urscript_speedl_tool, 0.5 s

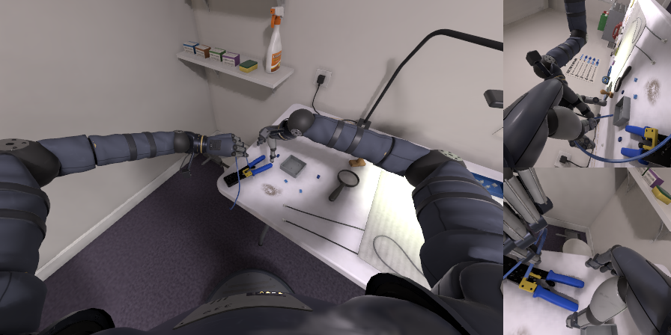R 55 476 462, -11 99 -4, -44 -1 90, 87, tips 15 -5 124, 21 95 127, 4 100 125, -12 100 122, -28 98 106. L -26 449 414, 68 64 37, -73 53 43, 0, tips 15 -41 124, 17 -53 125, 7 -46 62, -10 -43 56, -22 -42 51. Base. Head -6 52. Camera 1319, 0 78 62, 100 0 0

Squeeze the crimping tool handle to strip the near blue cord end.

speedl(in_tool([0.011, 0.012, 0.050, 0.02, -0.12, -0.12]), a=5) # right
rq_move(21) # right
set_thumb([0.000, 0.000, 0.000]) # right
set_index([0.000, -0.001, -0.001]) # right
set_middle([0.000, 0.000, 0.000]) # right
set_ring([0.000, 0.000, 0.000]) # right
set_little([0.000, 0.000, 0.000]) # right
speedl(in_tool([0.024, 0.028, 0.034, 0.06, -0.09, 0.68]), a=5) # left
rq_move(255) # left
set_thumb([0.000, 0.000, 0.000]) # left
set_index([0.000, 0.000, 0.000]) # left
set_middle([0.000, 0.000, 0.000]) # left
set_ring([0.000, 0.000, 0.000]) # left
set_little([0.000, 0.000, 0.000]) # left
set_base([0.000, 0.000, 0.000])
set_head([0.00, 0.00])
